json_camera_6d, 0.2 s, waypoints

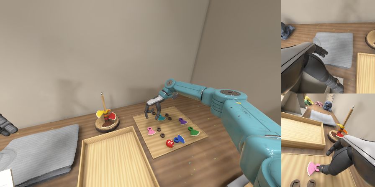R 67 142 635, -7 99 12, -99 -8 8, 22, tips 15 21 124, 15 73 125, 6 43 74. L -389 109 315, 50 77 39, 78 -22 -58, 96, tips 15 12 123, 21 -106 124, 4 -106 125. Base. Head -36 28. Camera 529, 0 -88 -47
{"right": {"position": [0.067, 0.142, 0.635], "rotation": [-0.090, 0.114, -0.989, -0.994, -0.079, 0.082], "gripper": 0.022, "thumb": [0.015, 0.021, 0.124], "index": [0.015, 0.073, 0.125], "middle": [0.006, 0.043, 0.074]}, "left": {"position": [-0.389, 0.109, 0.315], "rotation": [0.363, -0.600, 0.713, 0.785, -0.217, -0.581], "gripper": 0.096, "thumb": [0.015, 0.012, 0.123], "index": [0.021, -0.106, 0.124], "middle": [0.004, -0.106, 0.125]}, "base": [0.000, 0.000, 0.000], "head": [-0.621, 0.492]}

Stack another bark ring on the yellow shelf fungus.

{"right": {"position": [0.113, 0.170, 0.631], "rotation": [0.094, 0.106, -0.990, -0.996, 0.017, -0.093], "gripper": 0.022, "thumb": [0.016, 0.021, 0.124], "index": [0.015, 0.073, 0.125], "middle": [0.006, 0.043, 0.074]}, "left": {"position": [-0.389, 0.109, 0.315], "rotation": [0.363, -0.599, 0.714, 0.785, -0.217, -0.581], "gripper": 0.096, "thumb": [0.015, 0.012, 0.123], "index": [0.021, -0.106, 0.124], "middle": [0.004, -0.106, 0.125]}, "base": [0.000, 0.000, 0.000], "head": [-0.621, 0.493]}
